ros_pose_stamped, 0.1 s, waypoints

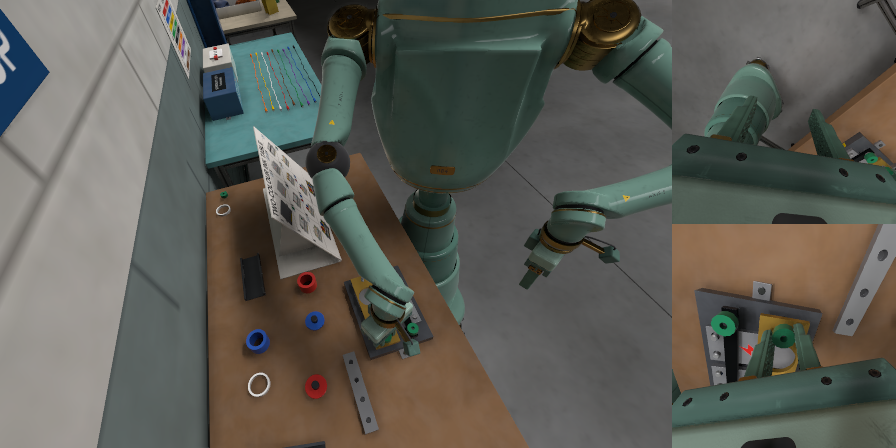R 517 -88 58, 0 0 -100, 80 -60 0, 25. L 337 225 142, 0 0 -100, 84 -54 0, 66. Base. Camera 802 -66 806, -61 -23 -76, -24 97 -10
right_pose: {position: {x: 0.5174, y: -0.0875, z: 0.0578}, orientation: {x: 0.893, y: 0.450, z: -0.001, w: 0.002}}
right_gripper: {position: 0.0254}
left_pose: {position: {x: 0.3371, y: 0.2247, z: 0.1425}, orientation: {x: -0.877, y: -0.480, z: 0.002, w: 0.001}}
left_gripper: {position: 0.0657}
base: {forward: 0.0000, left: 0.0000, turn_left: 0.000}

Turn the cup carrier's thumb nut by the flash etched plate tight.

right_pose: {position: {x: 0.5179, y: -0.0856, z: 0.0580}, orientation: {x: 0.993, y: 0.116, z: 0.003, w: 0.000}}
right_gripper: {position: 0.0000}
left_pose: {position: {x: 0.3368, y: 0.2246, z: 0.1420}, orientation: {x: -0.877, y: -0.480, z: 0.002, w: 0.001}}
base: {forward: 0.0002, left: 0.0002, turn_left: 0.000}
